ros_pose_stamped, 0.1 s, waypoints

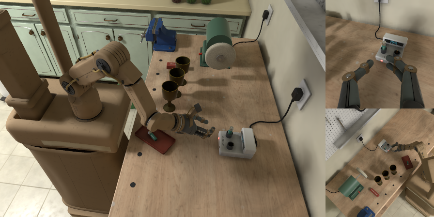R 513 -29 107, 80 37 -47, 42 -91 2, 25, tips 0 -20 122, 10 19 123, -10 20 123. Camera 417 -539 740, -9 67 -74, 99 13 0
pose: {position: {x: 0.5135, y: -0.0291, z: 0.1070}, orientation: {x: -0.836, y: -0.190, z: -0.503, w: 0.105}}
gripper: {position: 0.0253}
thumb: {thumb_x: 0.0000, thumb_y: -0.0201, thumb_z: 0.1218}
index: {index_x: 0.0097, index_y: 0.0193, index_z: 0.1229}
middle: {middle_x: -0.0097, middle_y: 0.0199, middle_z: 0.1230}

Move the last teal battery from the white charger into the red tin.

pose: {position: {x: 0.5447, y: -0.0250, z: 0.1011}, orientation: {x: -0.835, y: -0.152, z: -0.520, w: 0.096}}
gripper: {position: 0.0248}
thumb: {thumb_x: 0.0000, thumb_y: -0.0211, thumb_z: 0.1215}
index: {index_x: 0.0097, index_y: 0.0191, index_z: 0.1229}
middle: {middle_x: -0.0097, middle_y: 0.0201, middle_z: 0.1229}
